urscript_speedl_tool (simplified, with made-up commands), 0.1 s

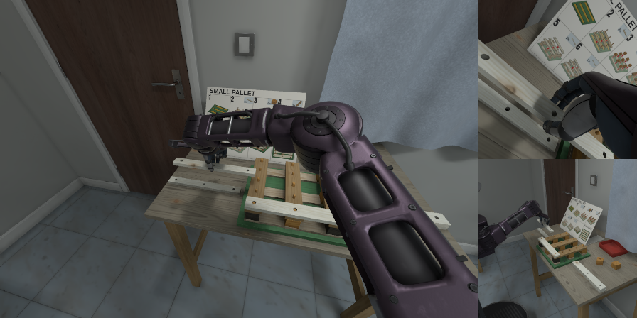R -84 380 455, 0 100 -1, 20 1 98, 23, tips 12 22 104, 20 58 105, 5 58 105, -9 35 47, -18 35 43. Base. Camera 485, 0 62 79, 100 0 0

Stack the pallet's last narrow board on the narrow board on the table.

speedl(in_tool([0.135, 0.024, 0.185, 0.00, 0.00, 0.00]), a=5)
rq_move(229)
set_thumb([0.000, 0.000, 0.000])
set_index([0.000, 0.000, 0.000])
set_middle([0.000, 0.000, 0.000])
set_ring([0.000, 0.000, 0.000])
set_little([0.000, 0.000, 0.000])
set_base([0.000, 0.000, 0.00])
